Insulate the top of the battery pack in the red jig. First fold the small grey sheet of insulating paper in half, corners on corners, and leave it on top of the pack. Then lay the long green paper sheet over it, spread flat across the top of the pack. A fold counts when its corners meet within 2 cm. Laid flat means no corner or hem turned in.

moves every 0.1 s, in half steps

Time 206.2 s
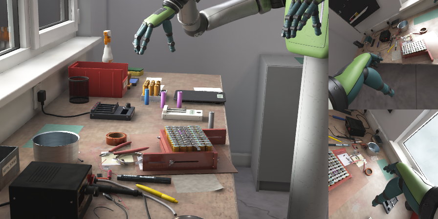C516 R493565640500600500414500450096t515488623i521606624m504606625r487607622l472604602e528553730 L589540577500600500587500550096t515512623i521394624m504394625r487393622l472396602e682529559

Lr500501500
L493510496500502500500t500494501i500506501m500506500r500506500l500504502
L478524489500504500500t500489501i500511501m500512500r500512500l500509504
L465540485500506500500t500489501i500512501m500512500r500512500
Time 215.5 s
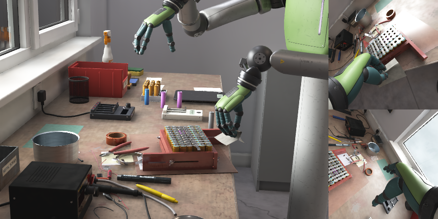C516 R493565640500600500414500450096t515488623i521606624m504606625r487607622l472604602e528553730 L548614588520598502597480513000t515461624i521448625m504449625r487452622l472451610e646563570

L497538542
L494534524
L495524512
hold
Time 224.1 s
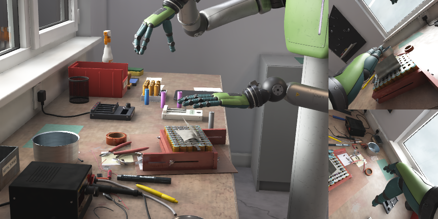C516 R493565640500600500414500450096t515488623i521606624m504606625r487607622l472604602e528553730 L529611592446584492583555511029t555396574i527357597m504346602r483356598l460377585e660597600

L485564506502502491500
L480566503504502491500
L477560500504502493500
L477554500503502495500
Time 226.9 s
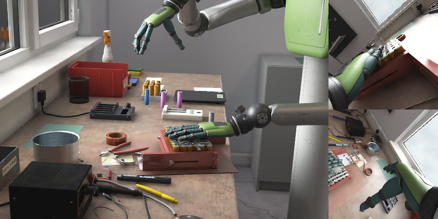C516 R493565640500600500414500450096t547471612i521606624m504606625r487607622l472604602e528553730 L522632592451587497587549512030t557396574i527357597m504346602r483355597l460377585e651596602

Rt514500495
Rt513500494 L504514499
Rt516499490
Rt516500490
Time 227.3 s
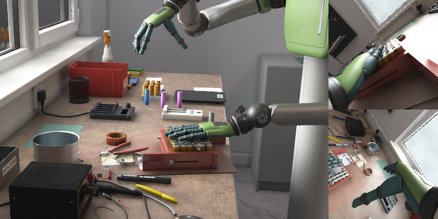C516 R493565640500600500414500450096t566473605i521606624m504606625r487607622l472604602e528553730 L522632592452587497587548512030t556396574i527357597m504346602r483355597l460377585e651596602

Rt513502492 Lt500502502
Rt512502493
Rt512503492 Lt499501502
Rt511502491 Lt499501501
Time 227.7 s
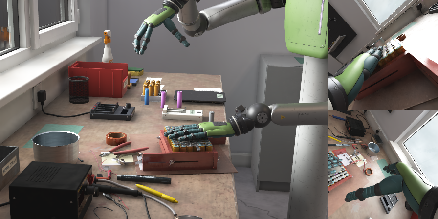C516 R493565640500600500414500450096t583478597i521606624m504606625r487607622l472604602e528553730 L522632592452587497587548512030t554396574i527357597m504346602r483355597l460377585e651596602

R498502501t513502487 L502512501t502502501
R485514506499502502500t513503487 L502496501t501502501
R471528514497502505500t511504489 L502478499t504502501
R460540520494502508500t510504488 L501458498t501500501
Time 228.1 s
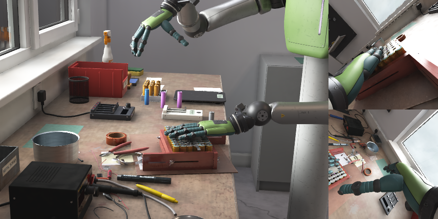C516 R490568642498600499413498450096t599483583i521606624m504606625r487607622l472604602e529555732 L522630592453588497587548512031t555398575i527357597m504346602r483355597l460377585e651596601

R449550525493504510500t511504485 L504444491t501499499
R440560529493506512500t510505485 L511438474498502501500t498498499
R431568534492506515500t509505486 L519436451498504499500t499499499
R430568532492506515500t508504483 L529444432499506496500
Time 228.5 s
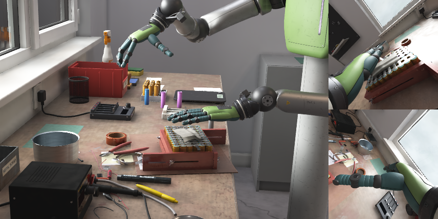C516 R477581648489599494412487454096t611490566i521606624m504606625r487607622l472604602e531561740 L525617586453588496587548510030t555396575i527357597m504346602r483355597l460377585e654592594

R429568535492506515500t507505483 L534452420501508496500
R430570532492506515500t506505481 L536456415499508496500
R429570535492506515500t505505481e513520523 L536458415499508496500
R429570535490506515500t504506485e511518518 L535460417499508496500
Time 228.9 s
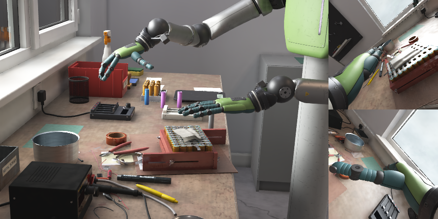C516 R461596655478597489412475458092t620498544i521606624m504606625r487607622l472604602e534566746 L533608569455589498589545504030t555396575i527357597m504346602r483355597l460377585e660577577

R429572535490506515500t503505489 L532462422499506496500
R431576530492506515500t501503494 L527468434501506496500
R438580522493504512500 L523476448
R452584507496504507500 L518480460499504498500
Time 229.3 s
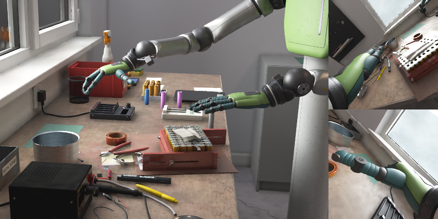C516 R446612661468593484414464463086t623505534i521606624m504606625r487607622l471603603e536570744 L539601554457591499591543500030t555396575i527357597m504346602r483355597l460377585e664568570

R466584497497502505500 L513486471
R476576490 L506492486
R483562490
R489546491500502500500 L500500500
